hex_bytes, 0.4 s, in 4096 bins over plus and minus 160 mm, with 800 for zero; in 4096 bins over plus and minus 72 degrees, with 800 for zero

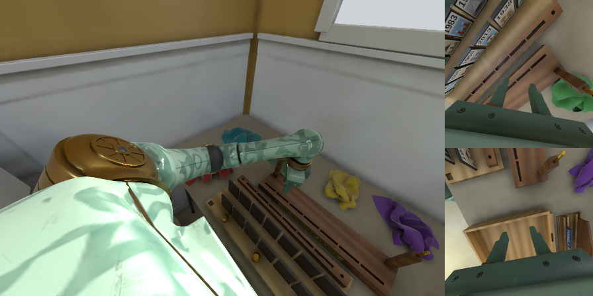R 523 433 -51, 1 100 1, 78 -1 62, 44. L 241 498 331, -1 100 0, 34 0 94, 41. Base. Camera 1406, 0 68 73, 100 0 0

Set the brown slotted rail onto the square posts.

62E66886280080080098B73F52FAF87FE802AEA9FB800800800
